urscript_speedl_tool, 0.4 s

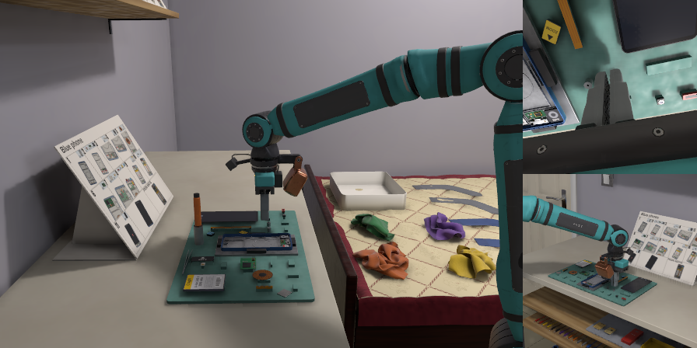R 5 432 1084, 0 100 -1, -1 1 100, 3. Base. Camera 1274, 0 29 96, 100 1 0

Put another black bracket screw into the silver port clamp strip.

speedl(in_tool([0.002, 0.003, 0.000, 0.00, 0.00, 0.00]), a=5)
rq_move(240)
set_base([0.000, 0.000, 0.000])
